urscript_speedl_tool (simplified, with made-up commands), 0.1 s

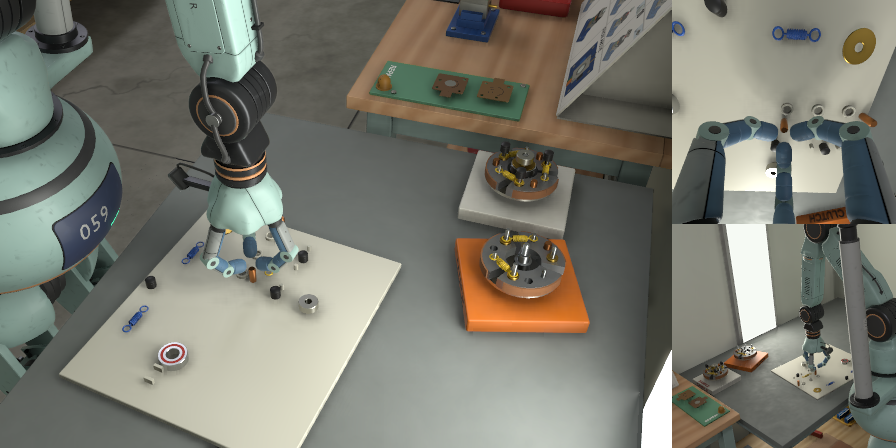R -112 678 676, -1 100 0, 80 0 61, 16, tips 0 -16 132, 14 8 132, -13 8 133. Base. Camera 717, 0 67 74, 100 0 0

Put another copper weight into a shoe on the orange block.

speedl(in_tool([-0.003, 0.002, 0.005, 0.00, 0.00, 0.00]), a=5)
rq_move(227)
set_thumb([0.000, 0.000, 0.000])
set_index([0.000, 0.000, 0.000])
set_middle([0.000, 0.000, 0.000])
set_base([0.000, 0.000, 0.00])
